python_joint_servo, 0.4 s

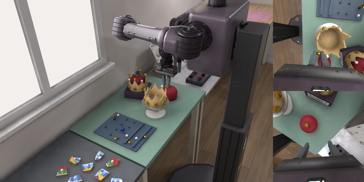R joints 97 64 -124 123 -65 -12 -79, 351 -266 181, 0 0 -100, 71 -71 0, 66. L joints 94 4 -113 113 -67 -5 107, 300 -28 198, 0 0 -100, 100 0 0, 14. Torso joints 860. Base. Camera -296 1084 966, 49 -68 -54, -83 -56 -5
right.servo_j([1.698, 1.114, -2.162, 2.145, -1.135, -0.206, -1.385])
right.gripper.move(0.066)
left.servo_j([1.642, 0.063, -1.973, 1.968, -1.177, -0.086, 1.872])
left.gripper.move(0.014)
torso.move(0.860)
base.move(0.000, 0.000, 0.000)

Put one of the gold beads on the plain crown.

left.servo_j([1.628, 0.062, -1.988, 1.955, -1.167, -0.101, 1.861])
left.gripper.move(0.011)
